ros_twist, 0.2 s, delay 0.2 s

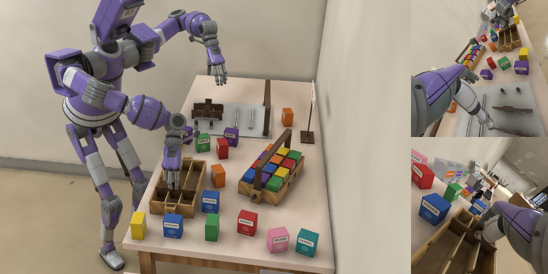R 662 -169 82, 11 -14 -98, 62 -76 18, 0, tips 16 43 123, 22 56 126, 3 55 126, -10 40 66. L 343 362 225, 0 0 -100, -92 39 0, 96, tips 15 12 123, 21 -106 124, 4 -106 125, -13 -107 122. Base. Camera 1619 -986 1064, -60 60 -53, 71 70 0

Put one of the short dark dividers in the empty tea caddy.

right_twist: {linear: {x: -0.001, y: 0.000, z: -0.021}, angular: {x: 0.00, y: 0.00, z: 0.00}}
right_gripper: {position: 0.000}
right_thumb: {thumb_x: 0.000, thumb_y: 0.000, thumb_z: 0.000}
right_index: {index_x: 0.000, index_y: 0.000, index_z: 0.000}
right_middle: {middle_x: 0.000, middle_y: 0.000, middle_z: 0.000}
right_ring: {ring_x: 0.000, ring_y: 0.000, ring_z: 0.000}
left_twist: {linear: {x: 0.000, y: 0.000, z: 0.000}, angular: {x: 0.00, y: 0.00, z: 0.00}}
left_gripper: {position: 0.096}
left_thumb: {thumb_x: 0.000, thumb_y: 0.000, thumb_z: 0.000}
left_index: {index_x: 0.000, index_y: 0.000, index_z: 0.000}
left_middle: {middle_x: 0.000, middle_y: 0.000, middle_z: 0.000}
left_ring: {ring_x: 0.000, ring_y: 0.000, ring_z: 0.000}
cmd_vel: {linear: {x: 0.000, y: 0.000}, angular: {z: 0.00}}
